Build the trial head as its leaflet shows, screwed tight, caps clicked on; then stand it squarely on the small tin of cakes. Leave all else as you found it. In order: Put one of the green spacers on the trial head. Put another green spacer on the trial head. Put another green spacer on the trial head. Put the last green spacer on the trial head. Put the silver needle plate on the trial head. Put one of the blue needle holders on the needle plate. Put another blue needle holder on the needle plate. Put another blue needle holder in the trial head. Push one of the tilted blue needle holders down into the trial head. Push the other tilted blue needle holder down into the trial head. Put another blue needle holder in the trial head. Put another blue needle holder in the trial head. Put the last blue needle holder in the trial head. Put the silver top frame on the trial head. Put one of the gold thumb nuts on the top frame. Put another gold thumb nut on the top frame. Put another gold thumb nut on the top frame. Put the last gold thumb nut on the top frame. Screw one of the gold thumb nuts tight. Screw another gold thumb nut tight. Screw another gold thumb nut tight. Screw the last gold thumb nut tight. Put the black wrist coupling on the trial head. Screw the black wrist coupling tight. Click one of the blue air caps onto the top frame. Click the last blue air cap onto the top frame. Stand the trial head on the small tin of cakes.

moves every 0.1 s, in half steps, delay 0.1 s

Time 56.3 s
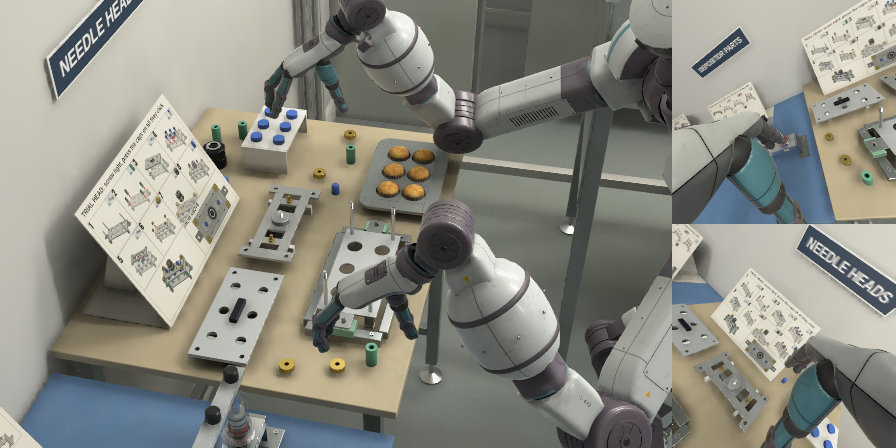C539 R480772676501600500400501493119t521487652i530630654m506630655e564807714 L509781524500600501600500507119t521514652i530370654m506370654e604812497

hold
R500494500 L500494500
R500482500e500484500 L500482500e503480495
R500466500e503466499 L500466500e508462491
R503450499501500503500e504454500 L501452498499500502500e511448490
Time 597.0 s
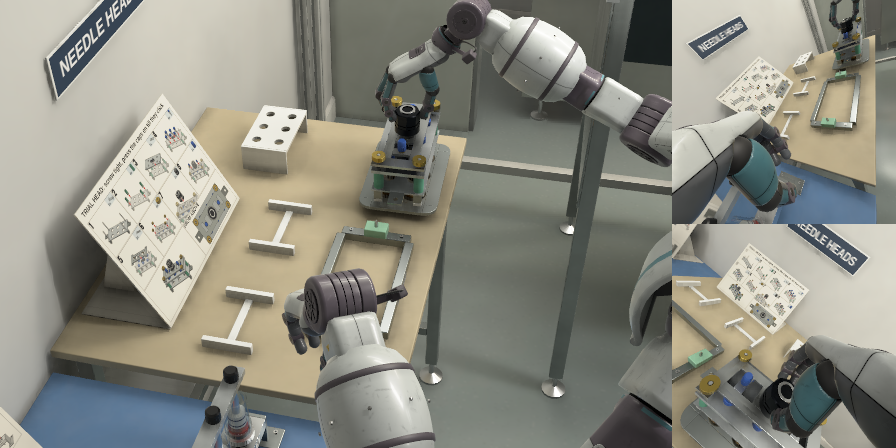C539 R533787694499600500400499505046t521525653i534592655m509591655e655770649 L489784516501600500554500416038t521471653i534413654m509413654e537776395

R502492497
R502494497
R502492497
R502492497
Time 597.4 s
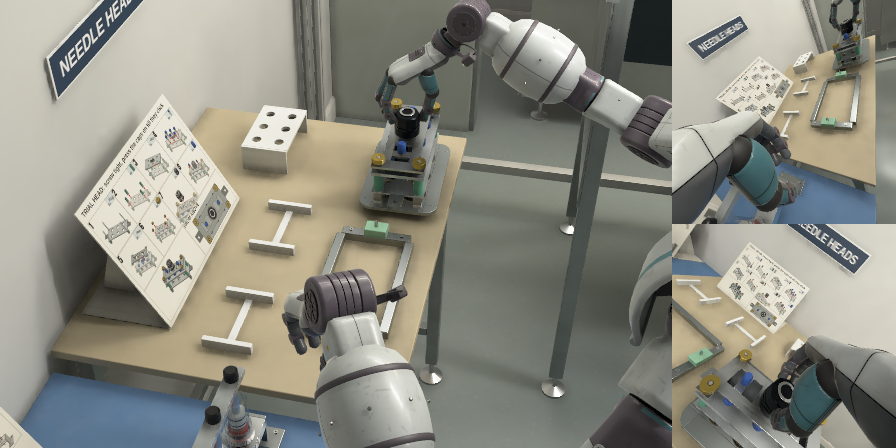C539 R533789694499600500400499505046t521525653i534592655m509591655e655771649 L489784516501600500554500416038t521471653i534413654m509413654e537776395

R502492497
R502496497
R502500497
R502504497
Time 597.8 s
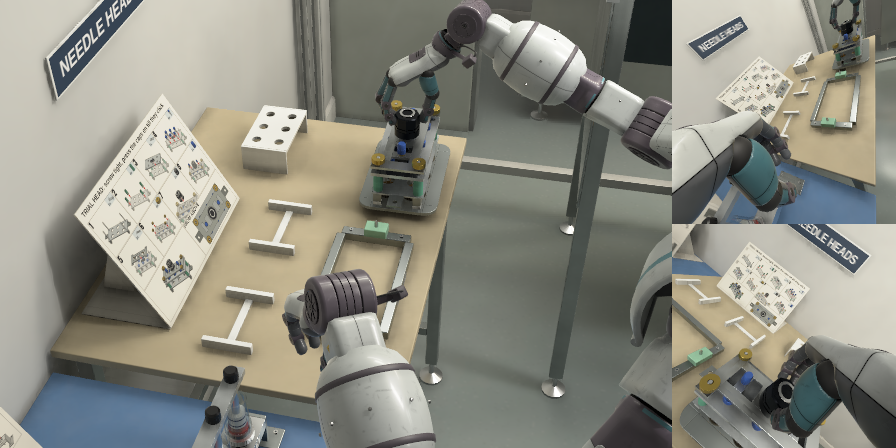C539 R533789694498600500400498505046t521525653i534592655m509591655e656771649 L489784516501600500554500416038t521471653i534413654m509413654e537776395

R501486498
hold
L500496500
R501486498
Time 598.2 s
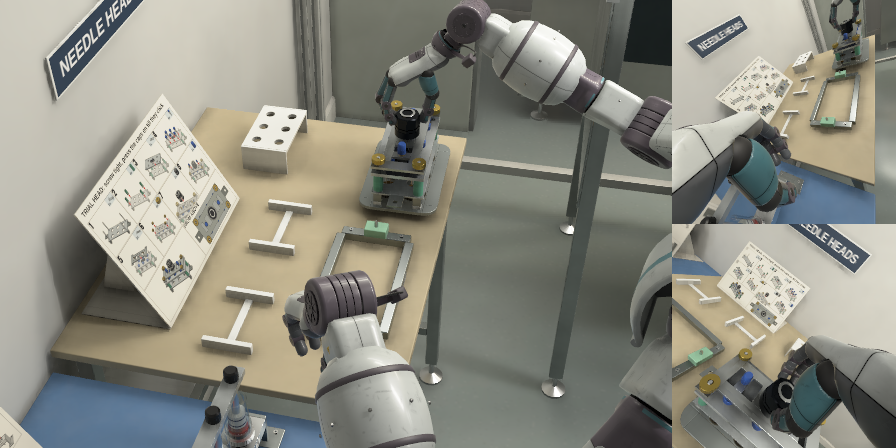C539 R533789694499600499400499505046t521525653i534592655m509591655e655771649 L489785516501600500554500416038t521471653i534413654m509413654e537776395

hold
hold
R501484498
hold
hold
hold
R502484497
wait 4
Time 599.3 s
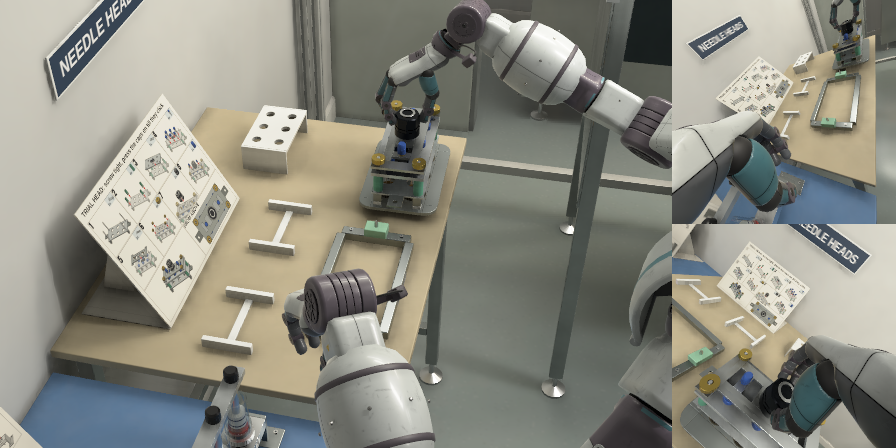C539 R533789694499600500400499505046t521525653i534592655m509591655e656771649 L489784516501600500554500416038t521471653i534413654m509413654e537776395

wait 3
Rt502525494i499486497
R502496497t501512498i499493499m500494498
Rt500499500i499500500m500500501
Ri500501500m500501500
hold
Rt500500499i500501500m500500499
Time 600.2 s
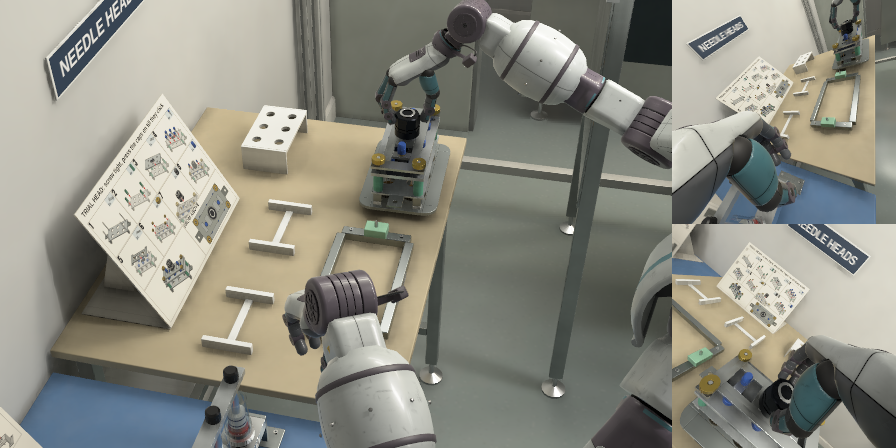C539 R533789694498600500400498505050t521523653i534593655m509593656e655771649 L489784516501600500554500416038t521471653i534413654m509413654e537776395

Rt500499500i500501500m500501500
Rt500494500i500505500m500505500
Rt500491500i500509499m500509499
Rt500490500i500510500m500511499
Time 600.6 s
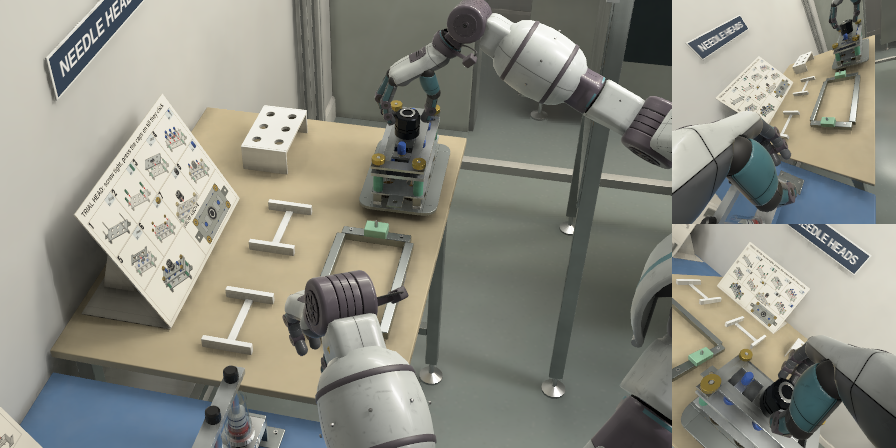C539 R533789694499600500400499505057t521520653i534597655m509596655e656771649 L489785516501600500554500416038t521471653i534413654m509413654e537776395

Rt500491500i500509500m500509499
Ri500504500m500504500
Ri500501500
hold
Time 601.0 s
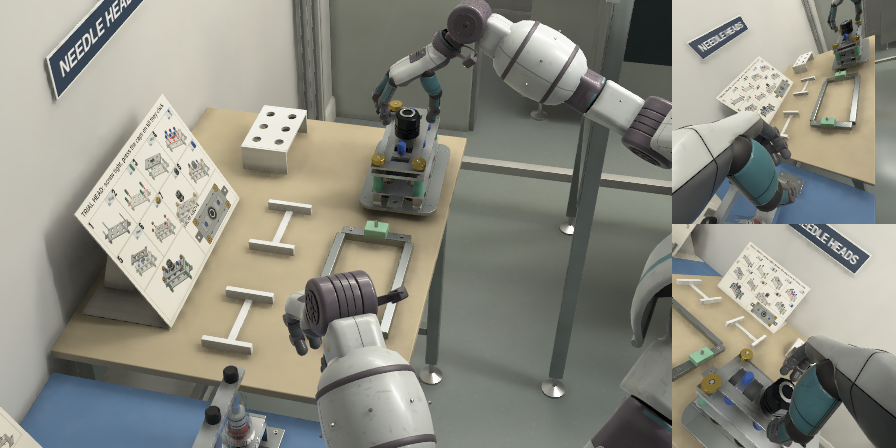C539 R533789694499600500400499505077t521509653i534607655m509606654e656771649 L489785516501600500554500416038t521471653i534413654m509413654e537776395

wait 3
R499496502
R499492502t500501500
R500480500
R500464500
R498442499
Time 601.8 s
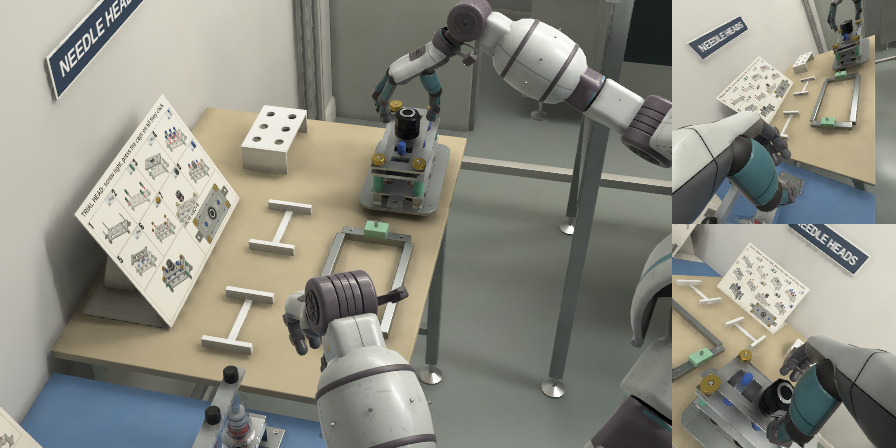C539 R533787694499600500400499505076t521510653i534606655m509606654e655770649 L489784516501600500554500416038t521471653i534413654m509413654e537776395

R499424497
R499418487
R496426473
R493442467
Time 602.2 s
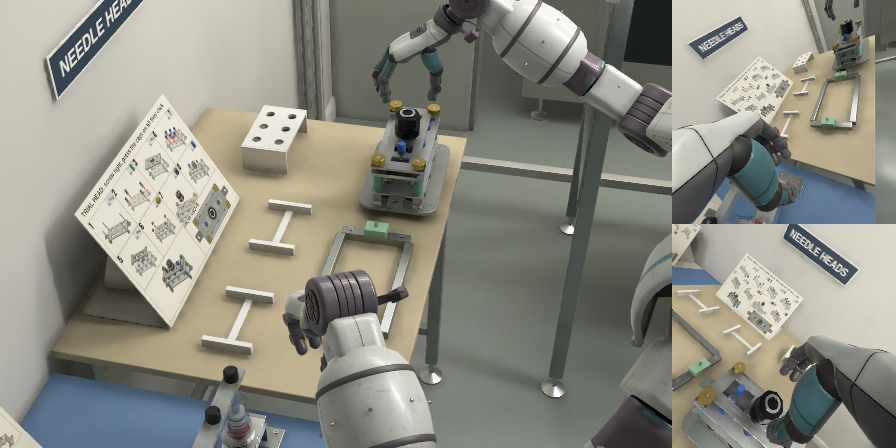C539 R533773693499600500400499505076t521510653i534606655m509606654e653765652 L489784516500600500554500416038t521471653i534413654m509413654e537776395

R492458468
R495476478
hold
L500498500
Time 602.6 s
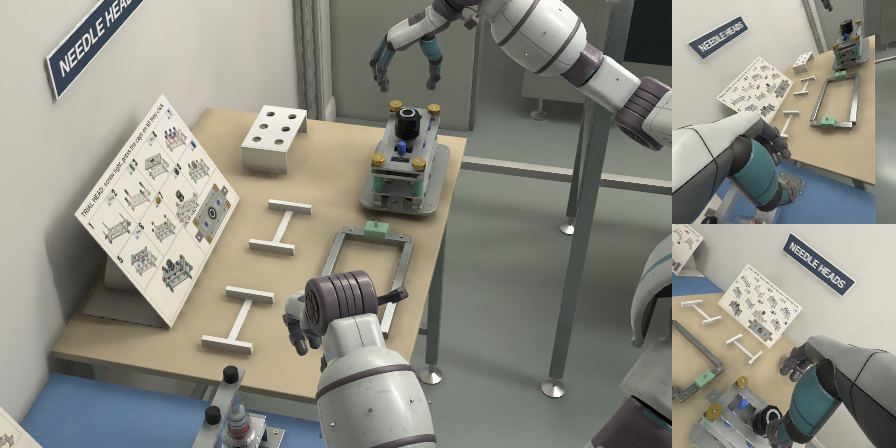C539 R532763686499600500400499505076t521510653i534606655m509606654e651763653 L489784516501600500554500416038t521471653i534413654m509413654e537776395

hold
hold
hold
hold
hold
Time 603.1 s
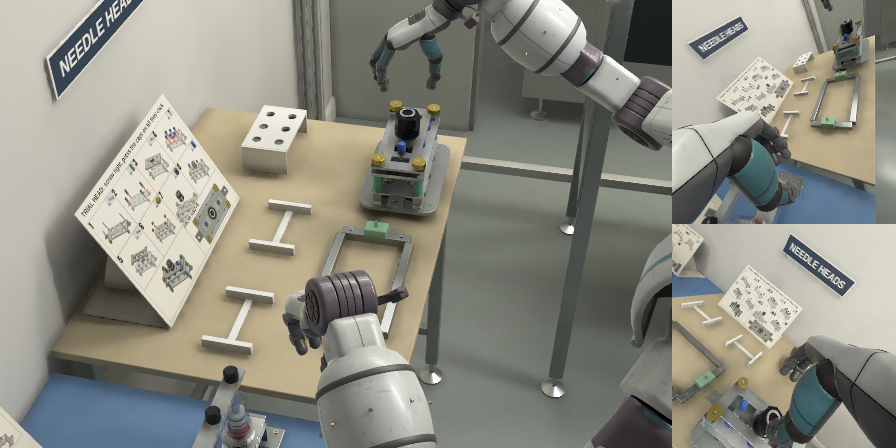C539 R532763686499600500400499505076t521510653i534606655m509606654e651762653 L489784516500600500554500416038t521471653i534413654m509413654e537776395

R499502502
R498502503
R499502502
hold
hold
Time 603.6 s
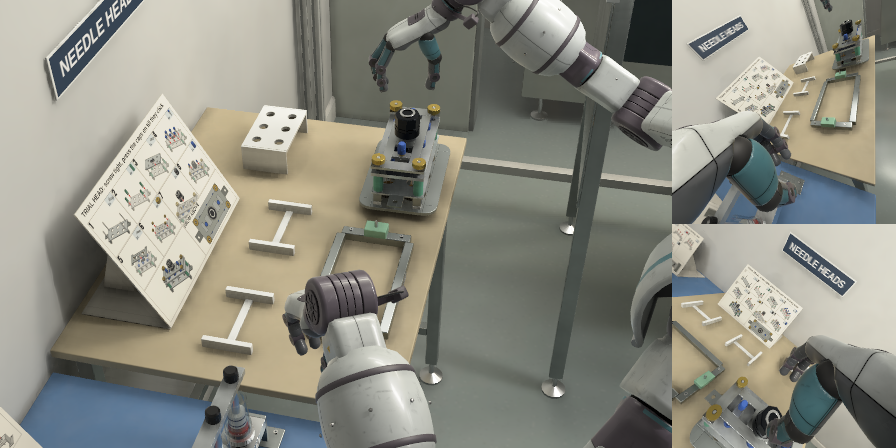C539 R531763687499600500400499505076t521510653i534606655m509606654e651763653 L489784516500600500554500416038t521471653i534413654m509413654e537776395

hold
hold
hold
hold
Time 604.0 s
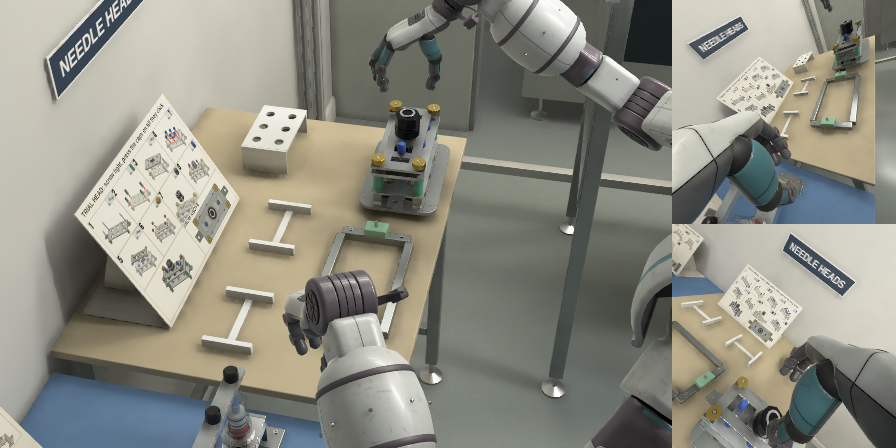C539 R532764687499600500400499505076t521510653i534606655m509606654e651763653 L489784516500600500554500416038t521471653i534413654m509413654e537776395

hold
hold
hold
hold
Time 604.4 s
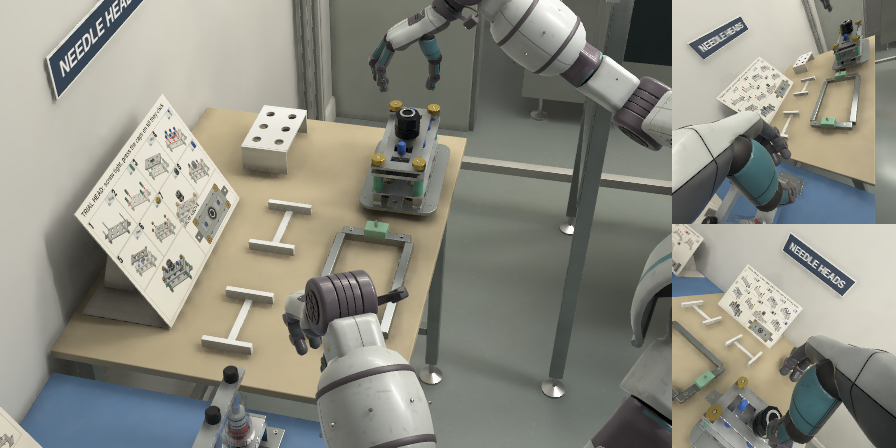C539 R532764687499600500400499505076t521510653i534606655m509606654e651763653 L489784516500600500554500416038t521471653i534413654m509413654e537776395

done
